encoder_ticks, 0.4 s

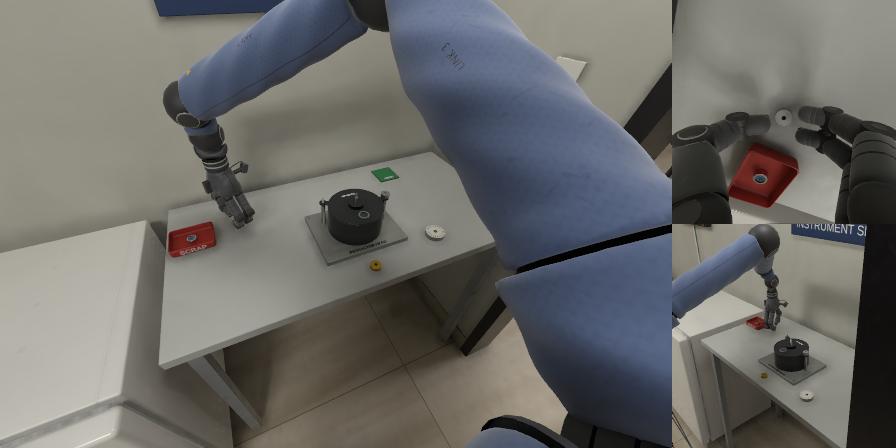R joints 115 0 -125 86 -57 27 -39, 802 133 28, 0 0 -100, -82 -58 0, 30, tips 0 -27 158, 15 25 160, -15 25 160. Torso joints 588. Base. Head -13 43. Camera 138 -21 570, 71 -17 -68, -23 -97 0
3356,2050,622,3025,1403,2356,1602,30,0,-27,158,15,25,160,-15,25,160,588,0,0,2048,1895,2532

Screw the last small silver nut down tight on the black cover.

3346,2049,620,3025,1407,2346,1604,24,0,-22,157,15,23,159,-15,23,159,588,0,0,2048,1895,2532
